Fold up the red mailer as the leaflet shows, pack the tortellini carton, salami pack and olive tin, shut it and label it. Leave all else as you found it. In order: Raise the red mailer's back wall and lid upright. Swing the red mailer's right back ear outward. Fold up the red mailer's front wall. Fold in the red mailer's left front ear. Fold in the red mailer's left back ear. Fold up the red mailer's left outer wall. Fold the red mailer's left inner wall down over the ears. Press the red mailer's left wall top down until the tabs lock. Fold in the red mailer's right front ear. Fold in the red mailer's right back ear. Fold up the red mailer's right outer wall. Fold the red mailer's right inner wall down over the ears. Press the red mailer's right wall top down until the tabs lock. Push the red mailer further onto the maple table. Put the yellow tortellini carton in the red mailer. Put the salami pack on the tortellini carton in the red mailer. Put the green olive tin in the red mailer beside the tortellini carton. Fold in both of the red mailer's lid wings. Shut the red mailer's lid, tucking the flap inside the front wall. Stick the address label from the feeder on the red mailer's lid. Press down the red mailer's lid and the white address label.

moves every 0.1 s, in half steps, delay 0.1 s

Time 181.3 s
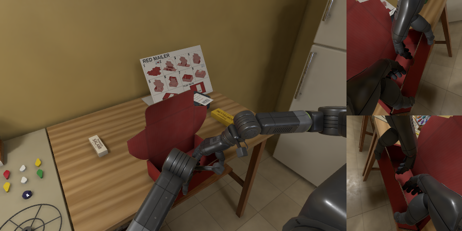C535 R530651385500600500402500519061t515509624i521585625m504585626r487585622l473588609e631604389 L508651368500600499492499400061t515491625i521416625m504415625r487414621l472412609e468622278

R472498531500504500500 L470498535503506500500
R472498531500506500500 L470496535501504501500
R474498531501506501500 L471498534500504500500
R476496530501504501500 L471498534500506500500
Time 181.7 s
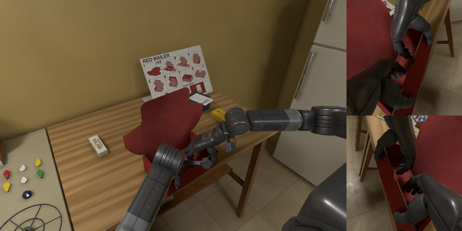C535 R524652392501600500402501522061t515509624i521585625m504585626r487585622l473588609e626604390 L501652376500600500489500401061t515492625i521416625m504415625r487414621l472412609e467619282

R473496530500504500500e473490507 L469498534
R474494528500504500500 L470494532501504501500
R491466514501504501500 L484468513
R511430494 L497434489
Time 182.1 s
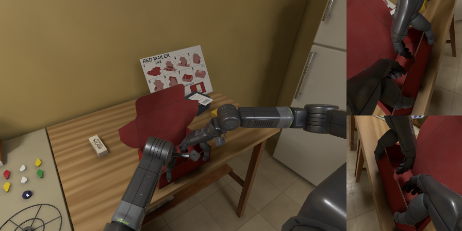C535 R519651399500600500403500525061t515509624i521585625m504585626r487585622l473588609e621602392 L495651383500600500485500401061t515491625i521416625m504415625r487414621l472412609e466616286

R533412493501506501500 L495416475500498500500
R544418505500514500500 L480416474500496500500
R551446517500522500500 L453440481499490499500
R555472524501530501500 L427462488497482500500
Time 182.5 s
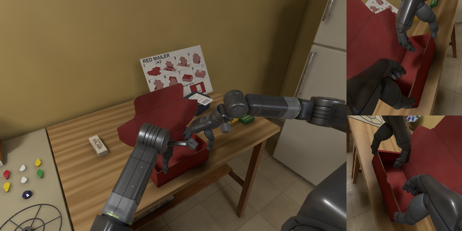C535 R526634399499600500405499532061t515509624i521585625m504585626r487585622l473588609e628596394 L492635378500600500487500401061t515491625i521416625m504415625r488414621l472412609e461610285

R555488527501534501500 L414480492496476499500
R555492527501534501500 L412486491497476500500
R558492527501534501500 L411486490497476500500
R559494526501536501500e545490492 L411486490497476500500e480476486
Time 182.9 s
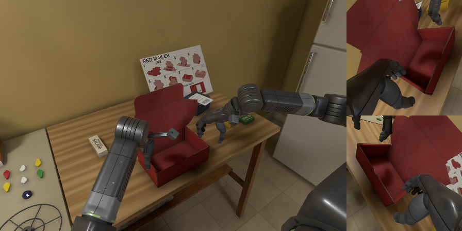C535 R538632405498600502416497554061t515509624i521585625m504585626r487585622l473588609e639595392 L473631377501600498504498400061t515491625i521416625m504415625r487414621l472412609e457607281

R556492526503536503500 L412486491497476500500
R555492527503534503500 L412486494497476500500
R555494527501534501500 L411486492497476500500
R558494527501534501500 L410486491497476500500
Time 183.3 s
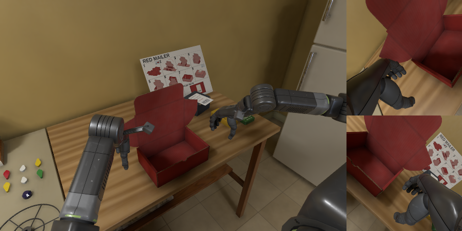C535 R550630411497600504433495574061t515509624i521585625m504585626r487585622l473588609e647594390 L454628375502600495522495403061t515491625i521416625m504415625r487414621l472412609e454602279

R555492527501534501500 L412488491496476501500
R554492526501534501500 L415486491497476503500
R537494517501522501500 L443490494499484501500
R517496506501510499500 L476494496
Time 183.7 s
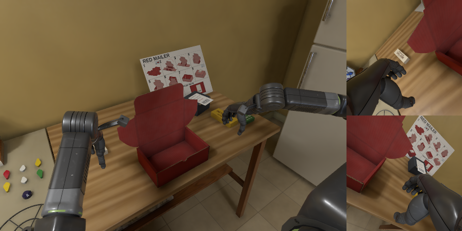C535 R561629417496600506454493588061t515509624i521585625m504585626r487585622l473588609e654592388 L436626374503600493539493408061t515491625i521416625m504415625r487414621l472412609e453598280

hold
hold
hold
hold
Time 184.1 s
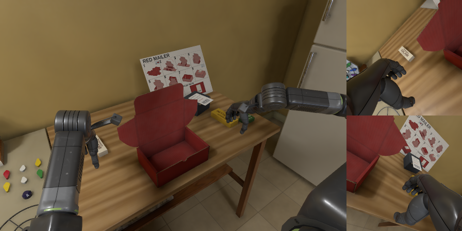C535 R562629417497600506455493589061t515509624i521585625m504585626r487585622l473588609e653593388 L434626374503600493539493408061t515491625i521416625m504415625r487414621l472412609e453598280

hold
R503496494 L501496496
hold
R501496496
hold
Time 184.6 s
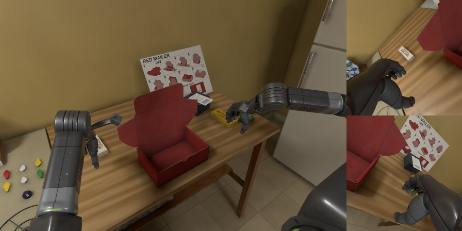C535 R562629417497600506455493589061t515509624i521585625m504585626r487585622l473588609e653592388 L434625373503600493539493408061t515491625i521416625m504415625r487414621l472412609e452598280

hold
R501498499
L501498499 B504494508
B512482524
B520469542
R507506513499500501500 B525461551
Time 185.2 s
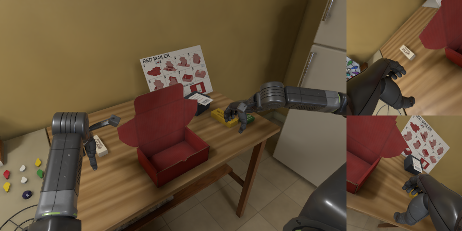C535 R557628420497600507451493587061t515509624i521585625m504585626r487585622l473588609e650592401 L432625370503600494544493410061t515491625i521416625m504415625r487414621l472412609e457598279

R506504511 B527459553
B523465545
B515477530
hold
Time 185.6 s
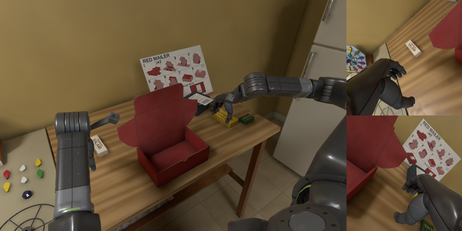C535 R548630436495600505440493580061t515509624i521585625m504585626r487585622l473588609e643592423 L431625370504600494555493417061t515491625i521416625m504415625r487414621l472412609e465598280

hold
hold
hold
hold
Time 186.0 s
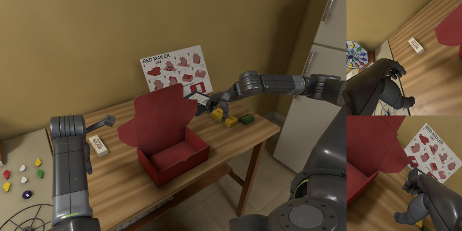C535 R545628434496600506438493578061t515509624i521585625m504585626r487585622l473588609e641592426 L429625366504600495557493418061t515491625i521416625m504415625r487414621l472412609e466598279

hold
hold
hold
hold
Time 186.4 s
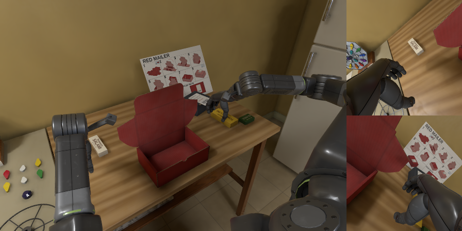C535 R546629436496600505439493579061t515509624i521585625m504585626r487585622l473588609e641592426 L429625369504600494557493418061t515491625i521416625m504415625r487414621l472412609e466598280

hold
hold
hold
Re499504501 L501496501e499504501
